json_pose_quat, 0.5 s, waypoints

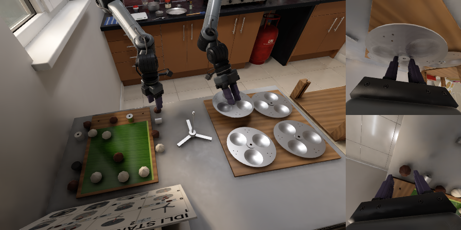R 174 -142 54, 0 0 -100, 87 50 0, 54. L 278 196 87, 59 25 -77, -39 92 0, 29. Base. Camera 755 -148 587, -67 10 -74, 20 98 -5
{"right": {"position": [0.174, -0.142, 0.054], "rotation": [0.001, -0.502, -0.865, 0.000], "gripper": 0.054}, "left": {"position": [0.278, 0.196, 0.087], "rotation": [0.333, -0.189, 0.921, 0.069], "gripper": 0.029}, "base": [0.000, 0.000, 0.000]}

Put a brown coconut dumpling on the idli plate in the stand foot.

{"right": {"position": [0.174, -0.142, 0.055], "rotation": [0.001, -0.501, -0.865, 0.000]}, "left": {"position": [0.300, 0.146, 0.187], "rotation": [0.340, -0.091, 0.936, 0.034], "gripper": 0.016}}
